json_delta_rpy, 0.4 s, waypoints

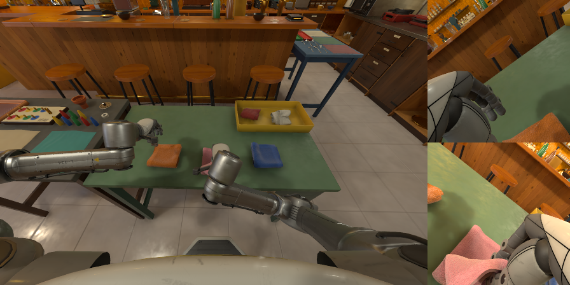R 463 -14 885, 12 0 -99, 99 2 12, 4, tips 16 35 136, 25 54 136, 6 57 135, -11 51 131. L 560 254 933, 18 -1 -98, -98 1 -18, 42, tips 14 -22 134, 25 -79 135, 7 -80 135, -11 -80 131. Base. Head 0 50. Camera 131 2 1415, 64 0 -77, 0 -100 0

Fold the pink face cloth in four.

{"right": {"position": {"x": 19.6, "y": 1.2, "z": -6.4}, "rotation": {"roll": -0.2, "pitch": 13.6, "yaw": -0.6}, "grip": 0.00, "thumb": {"thumb_x": 2.9, "thumb_y": 23.6, "thumb_z": -8.2}, "index": {"index_x": -3.2, "index_y": -11.1, "index_z": -4.6}, "middle": {"middle_x": -0.5, "middle_y": -6.5, "middle_z": -2.8}, "ring": {"ring_x": 0.0, "ring_y": 0.5, "ring_z": 0.0}}, "left": {"position": {"x": 0.1, "y": 0.1, "z": -0.2}, "grip": 0.41, "thumb": {"thumb_x": -0.3, "thumb_y": -0.2, "thumb_z": -0.2}, "index": {"index_x": 0.0, "index_y": -0.6, "index_z": 0.0}, "middle": {"middle_x": 0.0, "middle_y": 0.7, "middle_z": 0.0}}, "base": {"forward": -0.1, "left": 0.0, "turn_left": 0.0}}
